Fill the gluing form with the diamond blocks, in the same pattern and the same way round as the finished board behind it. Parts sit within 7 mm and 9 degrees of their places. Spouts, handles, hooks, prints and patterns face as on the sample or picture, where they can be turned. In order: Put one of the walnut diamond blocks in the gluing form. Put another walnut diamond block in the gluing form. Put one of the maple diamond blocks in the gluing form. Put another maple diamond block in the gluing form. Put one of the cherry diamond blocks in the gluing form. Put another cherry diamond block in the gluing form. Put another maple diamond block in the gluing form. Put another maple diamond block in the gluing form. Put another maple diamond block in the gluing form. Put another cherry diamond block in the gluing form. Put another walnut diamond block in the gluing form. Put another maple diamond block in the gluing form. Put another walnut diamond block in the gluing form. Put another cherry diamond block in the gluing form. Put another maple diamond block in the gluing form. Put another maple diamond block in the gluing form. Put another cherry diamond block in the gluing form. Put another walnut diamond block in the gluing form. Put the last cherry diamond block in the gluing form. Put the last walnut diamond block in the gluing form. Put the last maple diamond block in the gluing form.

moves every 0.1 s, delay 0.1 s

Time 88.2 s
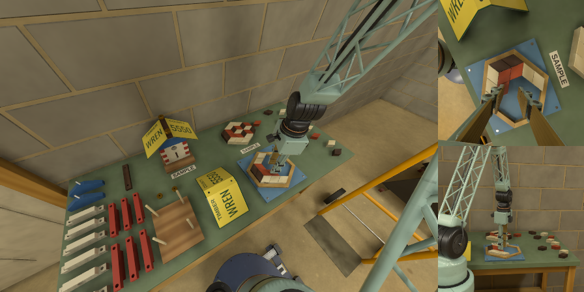C550 R565650344500600500503500600040e560459296

R514494510500493500500
R522498516500490500500
R529499521500487500500
R534500525500485500500
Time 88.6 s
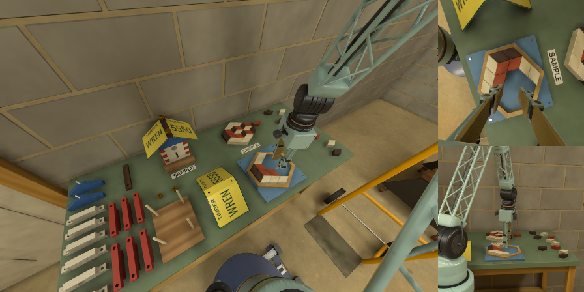C550 R573648350500600500491500600046e563459295

R536500527500483499500
R536500527501483499500
R536500528501483499500
R537500527501483498500
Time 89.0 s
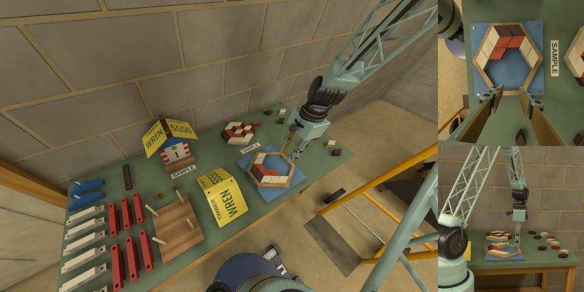C550 R588647361499600499466500594046e572463300

R536501527501483498500
R536500527502483498500
R537500528502483499500
R536501528501483499500
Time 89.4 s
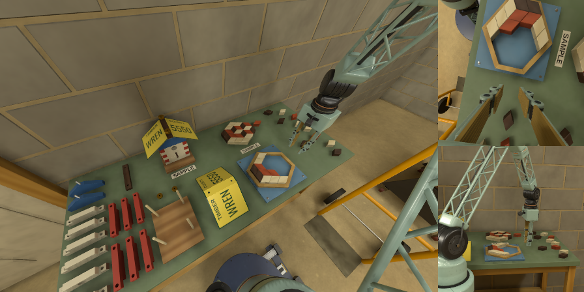C550 R604647373499600499442500582046e581468305

R536502527501483498500
R533503525501484498500
R530504522501486498500
R523506518502489498500
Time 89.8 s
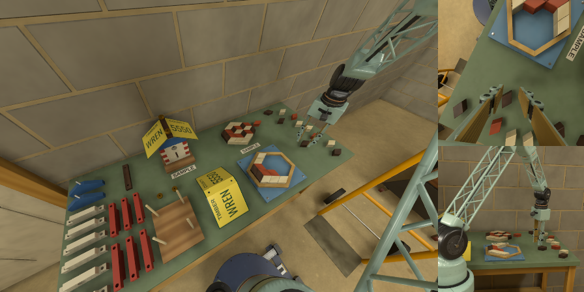C550 R619648385499600499424500565046e589475311

R517506513502492499500
R510505508502495499500
R505504504
R501501501
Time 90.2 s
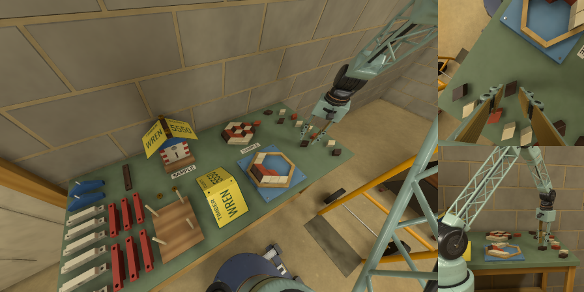C550 R625651389499600499417499556046e594480315

R500500500500500499500
hold
R500500500
hold
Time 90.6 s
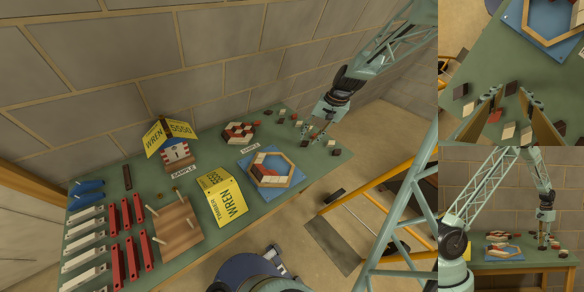C550 R626651390500600500417500556046e594480316

hold
hold
R500511500
R500521500500500500479
R501519500
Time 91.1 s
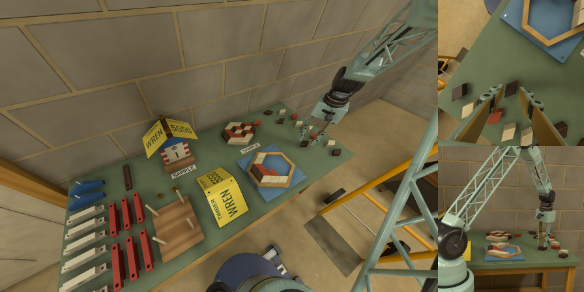C550 R626654390500600500417500556046e594481316

R500507500
hold
R500500500
hold
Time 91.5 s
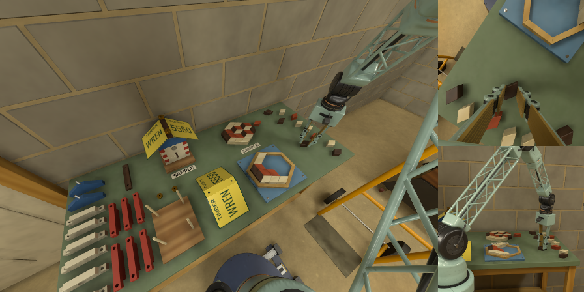C550 R626657390500600500417500556033e595484319

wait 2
R500499500
R500491500
R499483500
R495478497500498500500
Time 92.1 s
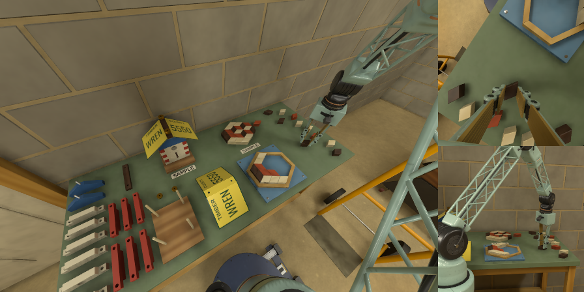C550 R626655390500600500417500556033e595483318

R490478494500495500500
R483481490500492500500
R477486486500489500500
R472492482499486500500
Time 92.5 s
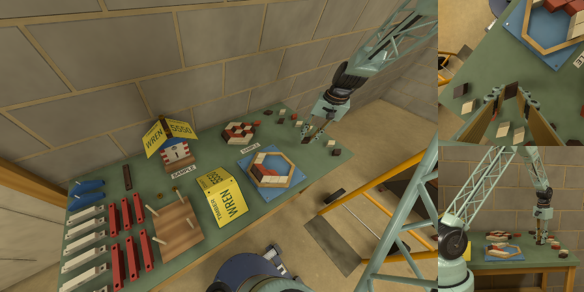C550 R622647387500600501413500550033e591476312

R468495480499484501500
R466499480499483501500
R466500480499483501500
R466500479499483501500
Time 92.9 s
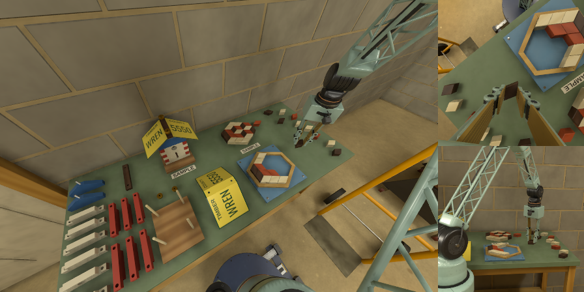C550 R606644378501600501403501525033e582469306

R466500479498483501500
R466499479499483501500
R466500480499483501500
R467500480499483502500
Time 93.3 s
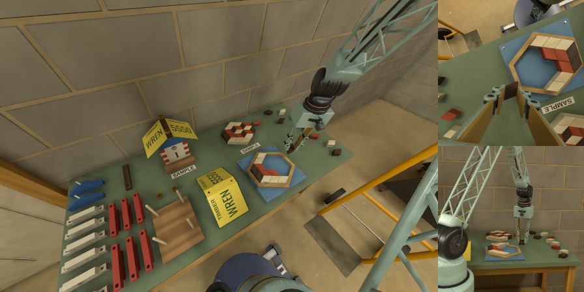C550 R591644369502600501400502499033e574464302

R466500480498483502500
R466500479499483501500
R466500480499484501500
R469501481499485501500
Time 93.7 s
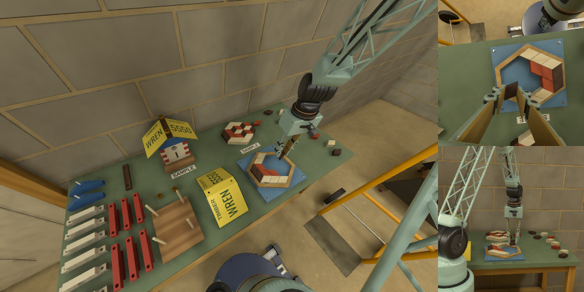C550 R576644360501600501404502473033e566460297

R473502484499486502500
R479502487499489502500
R484502490499493502500
R490502495499496501500
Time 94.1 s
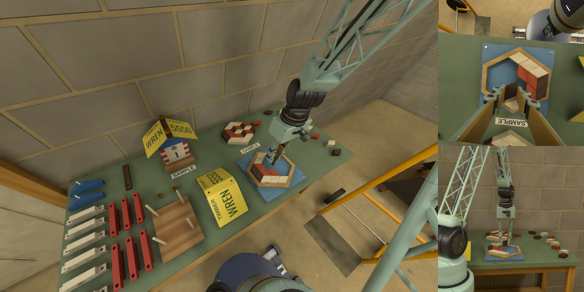C550 R565645353501600501411501455033e559458294

R496501497499497501500
R499501499
hold
hold
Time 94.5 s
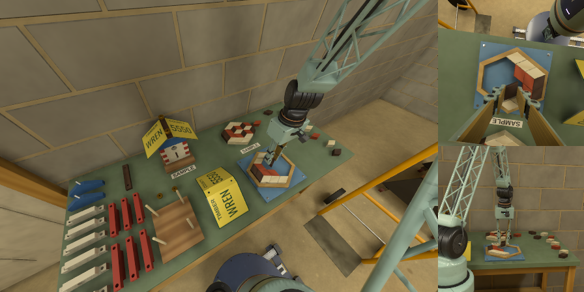C550 R563646352500600500412500452033e558458294

hold
hold
R499507500
R499515500
R500519500
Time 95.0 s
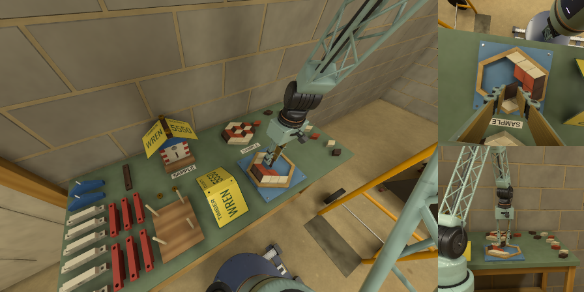C550 R563648352500600500412500452033e558459296

R500517500
R500512500
R500506500501500500510
R500501500501500500507
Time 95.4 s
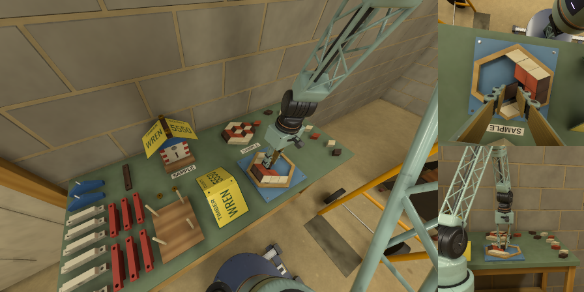C550 R563654352500600500412500452033e559463302

hold
hold
hold
hold
hold
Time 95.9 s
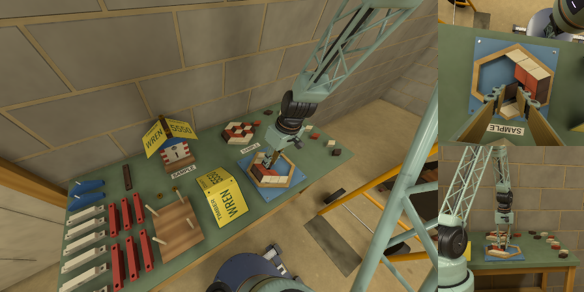C550 R563654352500600500412500452035e559463302

hold
R500499500
R500492500
R502486501
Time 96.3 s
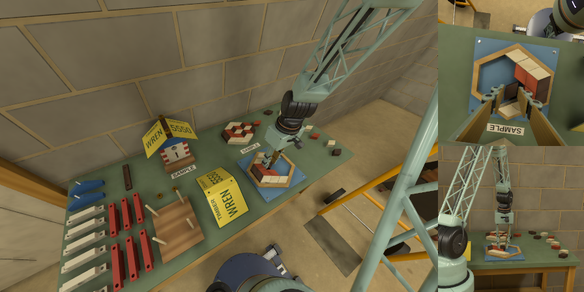C550 R563654352500600500412500452040e559463302

R511490505
R519500510
R515506508499501500500
R505505502
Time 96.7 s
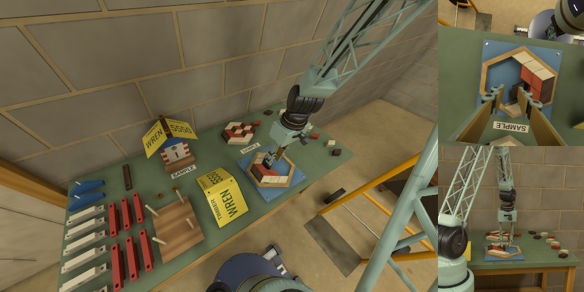C550 R568651355499600500412499452040e561461300

R496503500
R492502499
R487502499
R486502498
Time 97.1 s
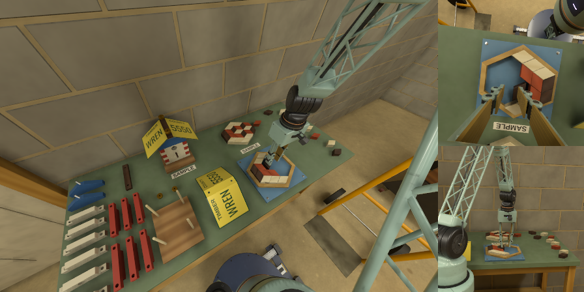C550 R567652355499600500412499453040e561462301

R490502499
hold
hold
R499495500
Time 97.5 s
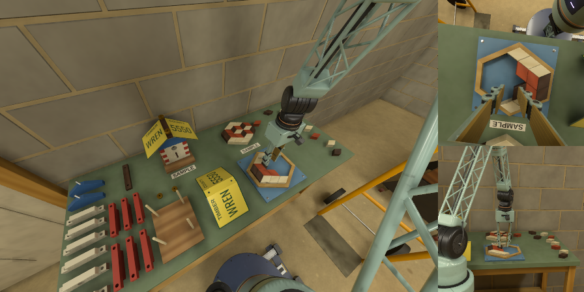C550 R564652354500600500412500453040e558462301

R501489501500499500506
R508489506501497500500
R517494514500495500500
R526498522500492500500
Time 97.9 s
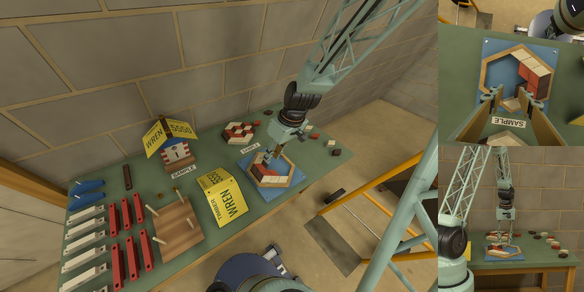C550 R566648356500600501413500450046e559460298

R533499529500489500500
R539500533500488499500
R542501535500487499500
R543501536501487499500
